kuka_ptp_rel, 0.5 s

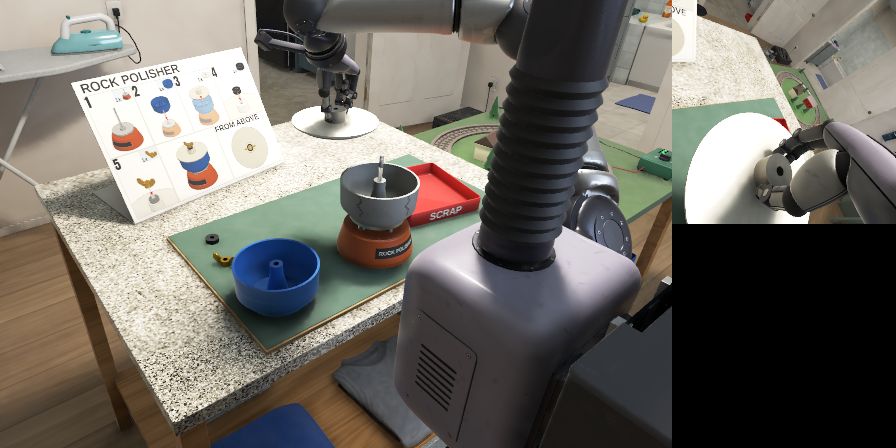R joints 142 27 51 87 -80 -99 109, 522 -171 1160, -1 0 -100, 36 -93 0, 29, tips 13 18 104, 20 60 105, 5 61 105, -9 36 47. Torso joints 775. Base. Camera -136 346 1471, 66 -53 -54, -61 -79 3

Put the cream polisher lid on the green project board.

PTP_REL {A1 -14.36, A2 -12.16, A3 -1.52, A4 -15.04, A5 -1.26, A6 6.76, A7 1.92}
GRIP(14.4)
